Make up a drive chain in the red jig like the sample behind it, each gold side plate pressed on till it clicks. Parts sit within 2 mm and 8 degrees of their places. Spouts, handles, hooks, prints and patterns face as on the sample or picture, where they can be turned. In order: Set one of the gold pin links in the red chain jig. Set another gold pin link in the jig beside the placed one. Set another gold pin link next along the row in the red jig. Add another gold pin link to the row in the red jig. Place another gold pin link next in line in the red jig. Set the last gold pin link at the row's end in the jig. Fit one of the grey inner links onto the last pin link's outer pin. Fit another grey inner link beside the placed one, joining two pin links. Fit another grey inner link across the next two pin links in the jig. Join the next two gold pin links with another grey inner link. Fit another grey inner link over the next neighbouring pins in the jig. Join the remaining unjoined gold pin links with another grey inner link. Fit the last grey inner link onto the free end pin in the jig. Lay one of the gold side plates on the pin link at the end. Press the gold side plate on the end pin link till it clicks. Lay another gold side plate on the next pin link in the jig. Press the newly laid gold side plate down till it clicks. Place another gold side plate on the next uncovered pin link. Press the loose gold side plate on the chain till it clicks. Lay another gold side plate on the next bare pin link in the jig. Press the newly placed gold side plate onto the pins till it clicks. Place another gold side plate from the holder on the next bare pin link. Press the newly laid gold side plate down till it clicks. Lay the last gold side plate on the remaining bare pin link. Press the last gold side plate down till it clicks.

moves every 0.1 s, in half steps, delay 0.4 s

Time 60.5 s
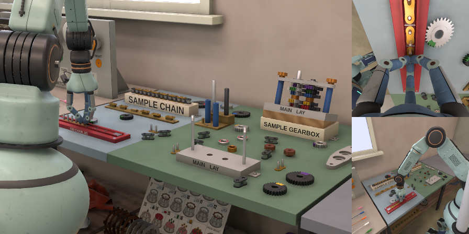C516 R426612627500600500594501534001t500492646i507504646m492504646e431480576

Rt500495500i506503500m495503500
Rt500495500i505503500
Ri503502500m498501500
hold
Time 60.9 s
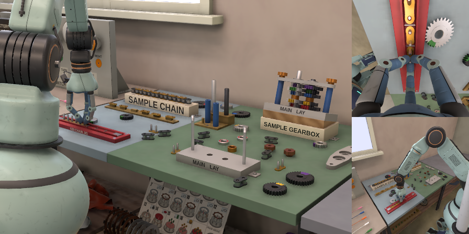C516 R426612627500600500594501534004t500490646i508505647m491505647e431480576

R501492498
R502478497
R517460488500506500500
R540444470500516500500
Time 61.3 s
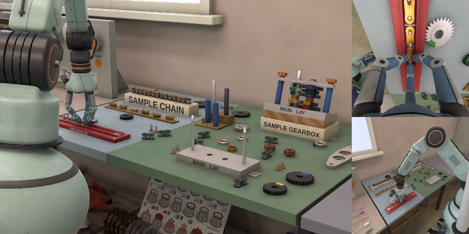C516 R426612627500600500594501534015t500485646i514507647m486508647e431480576

R560444453500526500500
R576458442500534500500
R582472437500536500500
R585478436498538499500
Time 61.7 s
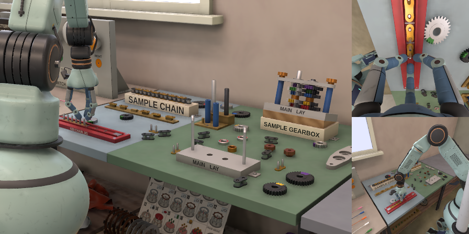C516 R427607626500600500594500533016t500484646i514508647m486508646e431477572

R585478436498538499500
R585478436498538499500
R588478433498540499500
R588480433498538499500
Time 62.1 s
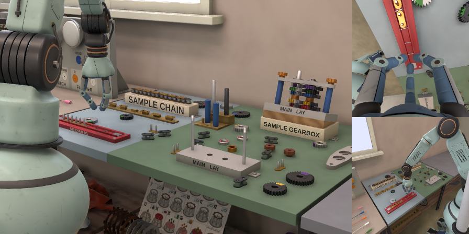C516 R442597614499600501599501510016t500484646i514508647m486508646e438468559

R586480435498538499500
R586478435498538499500
R586478435498538499500
R586482435498538499500
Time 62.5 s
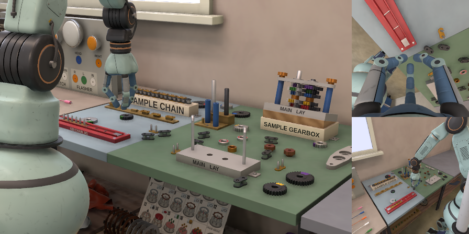C516 R461593600499600501598501481016t500484646i514508647m486508646e443463549

R583502440498538499500
R574536445498536499500
R553566460498528499500
R527588480
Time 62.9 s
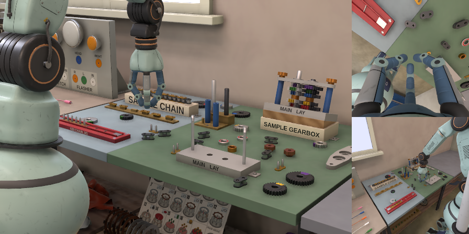C516 R480588586499600501588501453016t500484646i514508647m486508646e446460540

R509586494
R503562500500500497500
R500534500
R498514499
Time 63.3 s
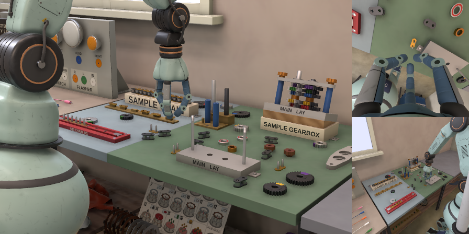C516 R495594575499600501573501432016t500484646i514508647m486508646e455463540

hold
hold
hold
hold
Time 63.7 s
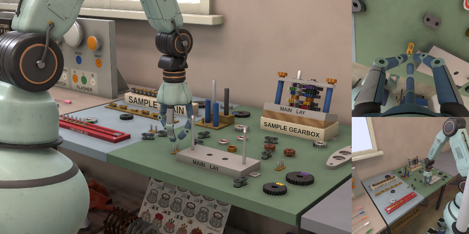C516 R496608574500600500572500431016t500484646i514508647m486508646e463470547

R498512503
R495526504
R496532502500498500500
R499526502
R500516500
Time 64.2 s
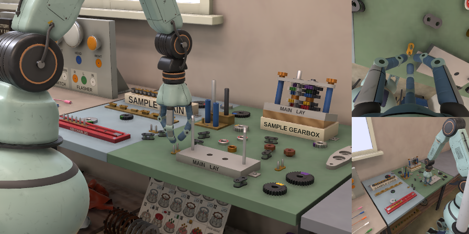C516 R496609574500600500573500431016t500484646i514508647m486508646e463470547

hold
hold
hold
Rt500504500i495498500m504498500
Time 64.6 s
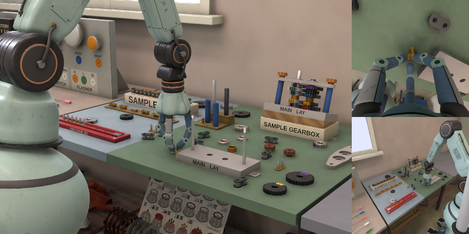C516 R496615574500600500573500432016t500484646i514508647m486508646e466474550

hold
Rt500504500i495497500m504498500
Rt500504500i495497500m504498500
Rt500504500i495497500m504498500
Rt500504501i495497500m505498500
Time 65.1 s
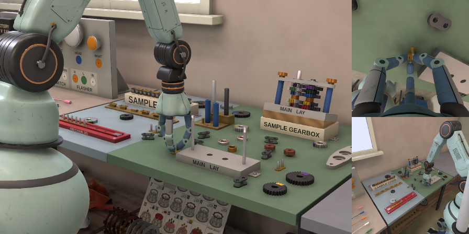C516 R496615574500600500573500432012t500486646i512507647m488507647e466474551

Rt500502499i496498497m504498498
Rt500505497i492495494m508495495
Rt500509494i487492491m512493491
Rm512493492
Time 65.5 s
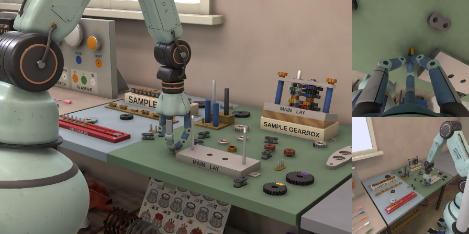C516 R496615574500600500573500432004t500490647i508505648m491505647e466474551

R499494502i488493492
R499480502
R500458500
R500432500
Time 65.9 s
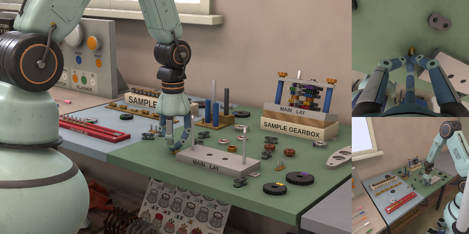C516 R496615574500600500573500432001t500491646i507504647m492504646e466474551

R495414504500494500500
R483406512500482500500
R465420526499468502500
R442446544499458502500
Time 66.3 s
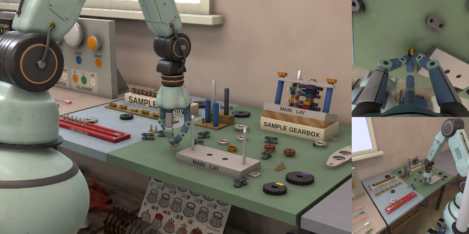C516 R495608574500600500573500432001t500491646i507504646m492504646e464471548

R428478556499452502500
R420502563500448500500
R420518563500450500500
R418522563500450500500
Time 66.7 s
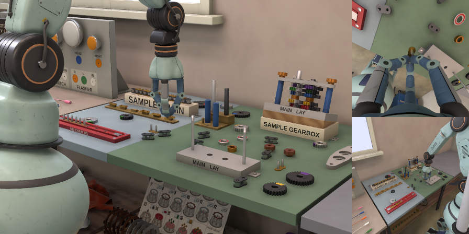C516 R490590578500600500584500445001t500491646i507504646m492504646e452462540

R419522562502450501500
R416520562500448503500
R417520560500450503500
R420522560502450501500
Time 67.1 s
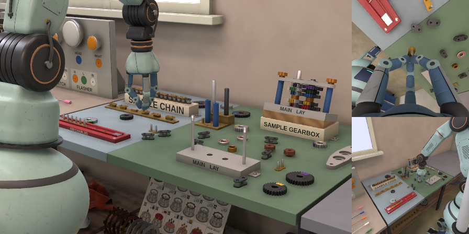C516 R473591591501600499598499480001t500491646i507504646m492504646e446461543

R422524561502450501500
R419524562502450501500
R425530556502456501500
R433540550502462501500
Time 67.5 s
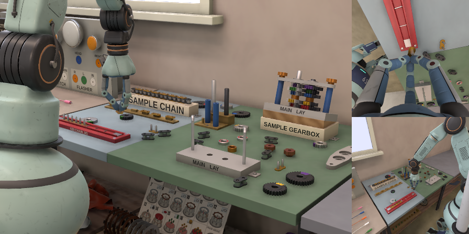C516 R455595605501600499598500518001t500491646i507504646m492504646e442464552

R452542537500474503500
R476534519
R492522504500498500500
R499510502
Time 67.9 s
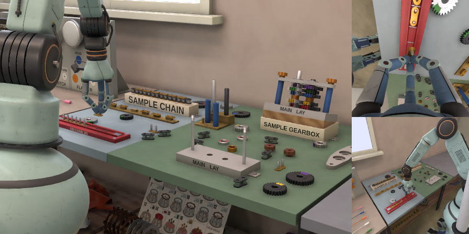C516 R438602617501600500585499552001t500491646i507504646m492504646e437470562

R500504500
R500502500502500501500
hold
hold
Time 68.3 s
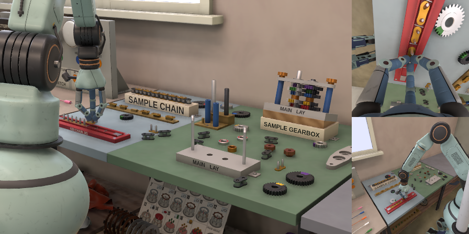C516 R433608621500600499581500559001t500491646i507504646m492504646e434475570

hold
hold
R503506500500502500500
R503514500500504500500
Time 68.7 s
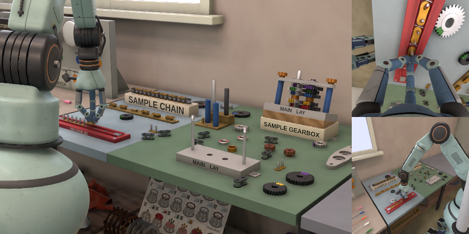C516 R433608621500600500581500559001t500491646i507504646m492504646e434476570

R503516500502504501500t500509495i489494493m511493493
R500514500
hold
R500502500
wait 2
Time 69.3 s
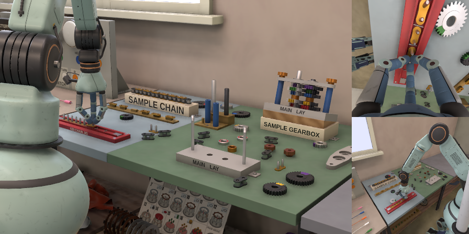C516 R434611621499600501582500557001t500491646i507504646m492504646e435477571

hold
Rt500505498i494497497m506497497
Rt500500501i499500500m501500500
Rt500498500i502501500m498501500
Rt500496499i503502499m496502499
Rt500494499i506503499m495503499
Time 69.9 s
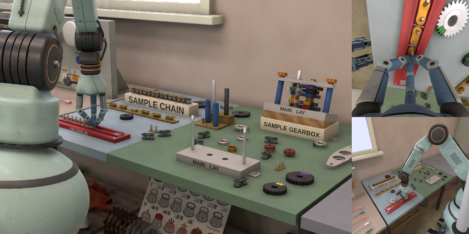C516 R434612621499600501582500557001t500491646i507504646m492504646e435477572

Ri506503500
Rt500498501i504502501
Rm499501501
R503494500
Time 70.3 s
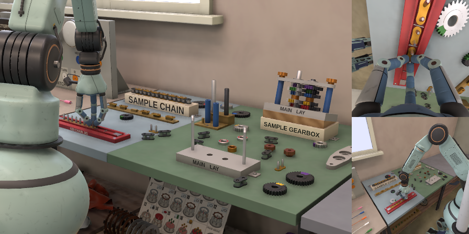C516 R434612621499600501582500557007t500487646i509505646m489506646e435477572

R507480498
R527470490500504500500
R557466478498514499500
R580472470497524500500
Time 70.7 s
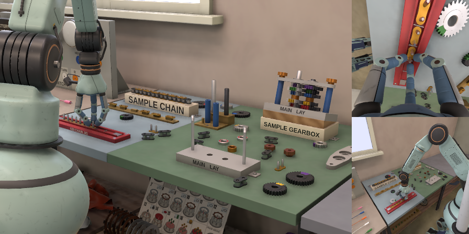C516 R434611621499600501582500557016t500484647i514508647m486508646e435477572

R590480467500532500500
R592490464500536500500
R593494462498538499500
R593494462498536499500
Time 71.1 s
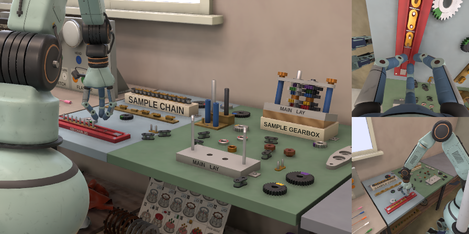C516 R443605618500600500586500551016t500484647i514508647m486508647e437474567

R596494462498536499500
R593494462501538498500
R592494461501538498500
R590494460498536499500
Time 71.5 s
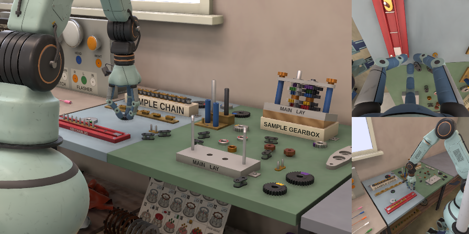C516 R463603610499600500597501526016t500484647i514508647m486508647e446471561

R591494458498536499500
R590494457498538499500
R590494457498538499500
R589494454498536499500
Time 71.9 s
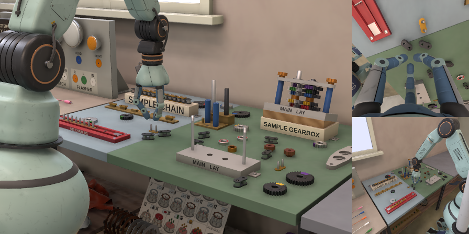C516 R483601602499600501600501498016t500484647i514508647m486508647e454471556

R590496453500536497500
R587496450500538497500
R587496450500538500500
R584500448500536500500
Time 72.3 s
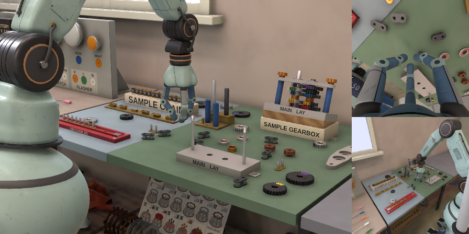C516 R503600592499600500595501470016t500484647i514508647m486508647e462472552

R584500445498536499500
R582500444498538499500
R580502443498536499500
R580504437500536500500
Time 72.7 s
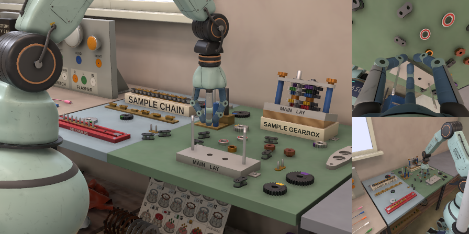C516 R522599582499600501583501444016t500484647i514508647m486508647e470475548

R574502435501536498500
R570502430500538497500
R566504425498538499500
R558514423498532499500
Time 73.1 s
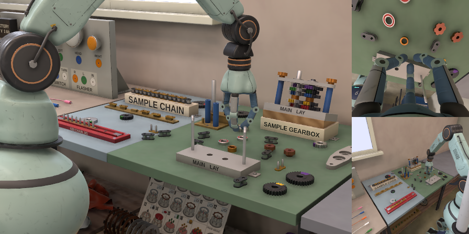C516 R540600569499600500564500423016t500484647i514508647m486508647e479480544

R548526423498526499500
R532534441500516500500
R516536469
R504526491
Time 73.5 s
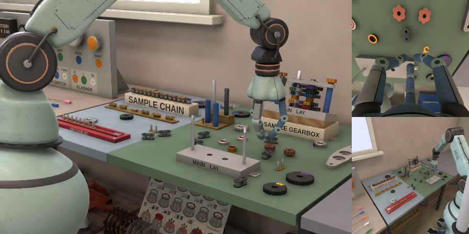C516 R555600554500600500540500408016t500484647i514508647m486508647e488485537

R500512497498500499500
hold
hold
hold
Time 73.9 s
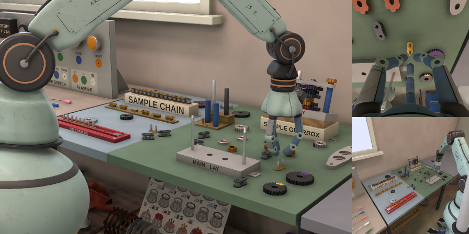C516 R561608544499600500531501405016t500484647i514508647m486508647e494490532

hold
R499512504
R499526504
R499532504500498500500
R499528502
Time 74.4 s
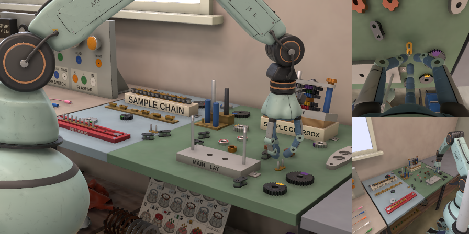C516 R561608544500600500531500405016t500484647i514508647m486508647e495491532

R499516502
hold
hold
hold
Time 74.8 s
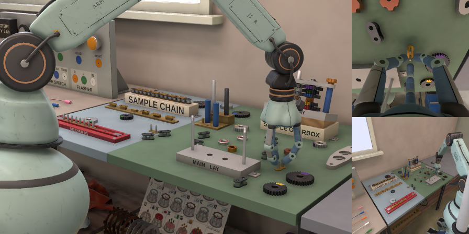C516 R561613544500600500532500405016t500484647i514508647m486508647e496493533

Rt500506500i495497500m505497500
hold
Rt500506500i494497500m505497500
Rt500506499i494497499m505497499
Rt500506500i494497500m505497500
Rt500502499i496498498m504498498
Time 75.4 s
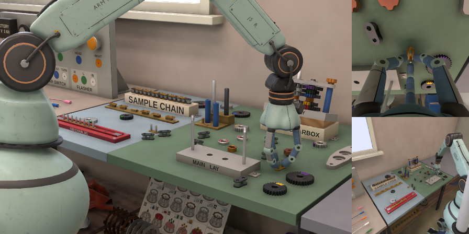C516 R561615544500600500532500405014t500485647i513507647m487508647e497494533

Rt500505496i491495494m508495494
Rt500509494i487492491m513493491
R500494500t500510494i487492491
R500480500i487493492
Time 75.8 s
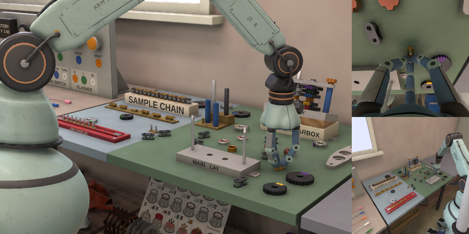C516 R561615544500600500532500405003t500492647i508505648m491505648e497494533

R497458508
R493434520500496500500
R479436542500488500500
R461456568500476500500
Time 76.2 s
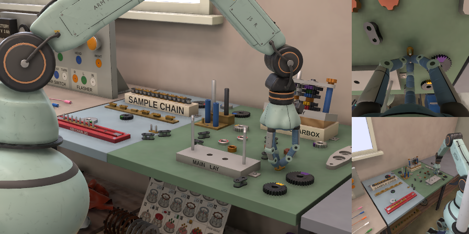C516 R561614544500600500532500405001t500492646i508504647m492504646e497494533

R446478582500468500500
R433486582500464500500
R426488575500464500500
R420488567502464501500
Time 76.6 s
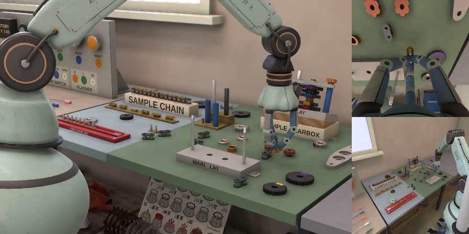C516 R558603549500600500536500407001t500492646i507504647m492504646e491487534

R415488566500464503500
R414488561499464502500
R412492557500464500500
R409494554502464501500
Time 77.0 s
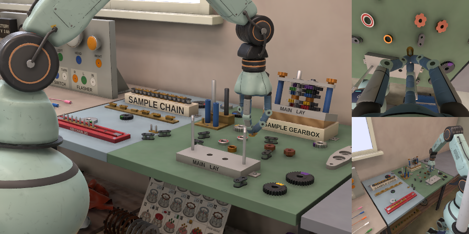C516 R545599566501600500558499419001t500492646i507504647m492504646e482481541

R406498552502464501500
R406502549499464502500
R407504548499464502500
R405506546502464501500
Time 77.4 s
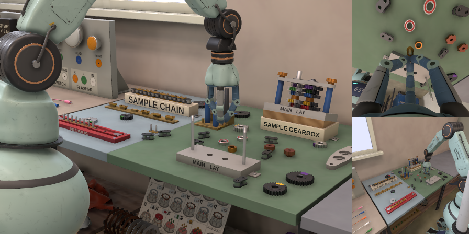C516 R526596579501600500578499438001t500492646i507504647m492504646e471475546

R405508544502464501500
R403510542500464503500
R403508542500464503500
R400508540500464500500
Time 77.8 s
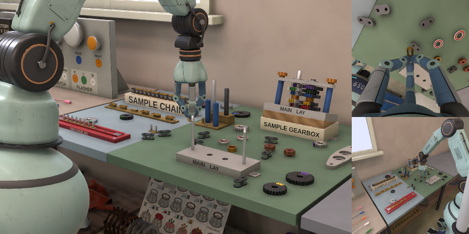C516 R505597590501600499593499462001t500492646i507504647m492504646e462471550

R401508538500466500500
R400510537502464501500
R401510536500464503500
R402512534500464503500
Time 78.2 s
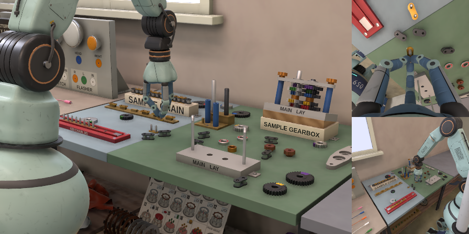C516 R484599599500600500599500489001t500492646i507504647m492504646e454469554

R405516534502468501500
R412524531500474500500
R433528522499484502500
R462526514
